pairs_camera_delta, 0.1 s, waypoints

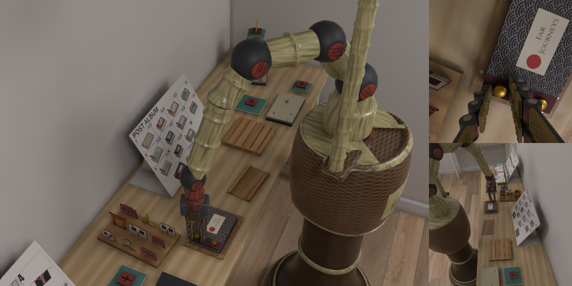R -59 310 1737, 2 74 67, 100 1 -4, 26. Base. Camera 1447, -1 -74 -67

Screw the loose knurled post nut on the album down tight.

position x=+0 y=-1 z=+0 rotation rx=+0.0 ry=-12.5 rz=-11.2 | base forward=+0 left=+1 turn_left=+0.0
